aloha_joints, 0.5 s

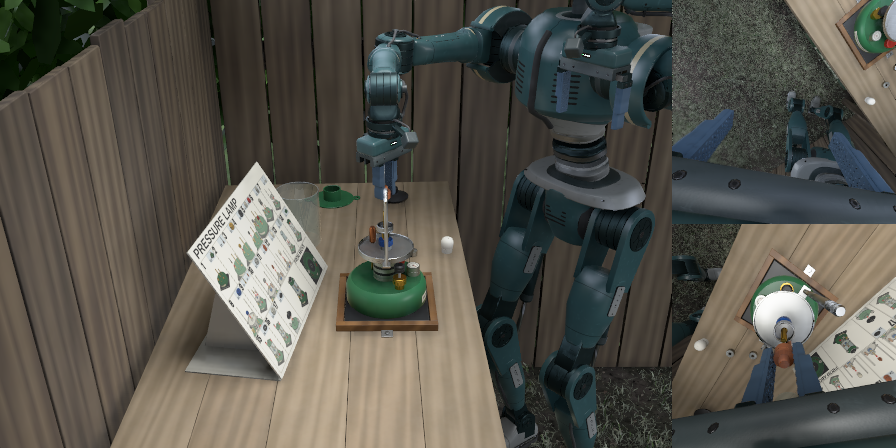R joints 95 4 -92 57 -85 92 -48, 555 -6 268, -1 -1 -100, 98 19 -1, 21. L joints -8 126 37 119 -46 93 -135, 315 273 448, 0 0 -100, 0 -100 0, 110. Torso joints 466. Base. Camera 1360 1083 881, -48 -76 -45, -83 55 -4
[-0.132, 2.200, 0.644, 2.077, -0.805, 1.617, -2.364, 1.00, 1.661, 0.075, -1.609, 0.999, -1.478, 1.601, -0.836, 0.19, 0.466, 0.000, 0.000, 0.000]

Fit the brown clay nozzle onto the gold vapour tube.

[-0.132, 2.199, 0.644, 2.077, -0.805, 1.617, -2.364, 1.00, 1.626, 0.082, -1.624, 1.014, -1.497, 1.563, -0.829, 0.09, 0.466, 0.000, 0.000, 0.000]
